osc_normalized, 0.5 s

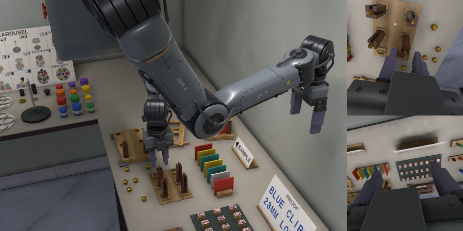R 546 -97 368, 0 0 -100, 0 -100 0, 94. L 179 159 115, 0 0 -100, -100 -1 0, 32. Base. Camera -82 -958 1035, 23 81 -54, 96 -29 -3

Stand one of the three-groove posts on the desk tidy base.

[0.000, 0.000, 0.000, 0.000, 0.000, 0.000, -1.00, -0.006, -0.006, -0.219, 0.002, 0.000, -0.012, 0.31, 0.000, 0.000, 0.000]
